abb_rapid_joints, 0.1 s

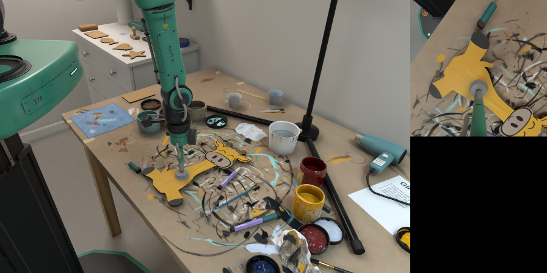R joints -34 49 38 85 2 8 32, 355 198 13, 0 0 -100, 0 100 0, 0. Torso joints 837. Camera 495 -462 620, -9 82 -57, 99 10 0
MoveAbsJ [-33.6,49.2,38.1,85.0,1.8,7.6,31.6], vmax, fine, tool0;
g_MoveTo 0.0;
Set_torso [836.7];

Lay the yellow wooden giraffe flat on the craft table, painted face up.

MoveAbsJ [-33.5,43.7,37.9,89.2,1.6,9.1,31.9], vmax, fine, tool0;
